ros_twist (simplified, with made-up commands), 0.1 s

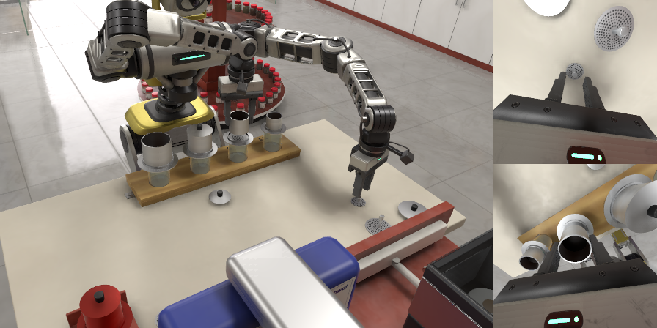R 290 55 151, 0 0 -100, -26 -97 0, 53. L 589 255 46, 0 0 -100, 26 -97 0, 33. Base. Camera 1175 -475 737, -69 44 -58, 51 86 4

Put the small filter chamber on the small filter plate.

right_twist: {linear: {x: 0.000, y: 0.000, z: 0.000}, angular: {x: 0.00, y: 0.00, z: 0.00}}
right_gripper: {position: 0.043}
left_twist: {linear: {x: 0.000, y: 0.000, z: 0.000}, angular: {x: 0.00, y: 0.00, z: 0.00}}
left_gripper: {position: 0.033}
cmd_vel: {linear: {x: 0.000, y: 0.000}, angular: {z: 0.00}}
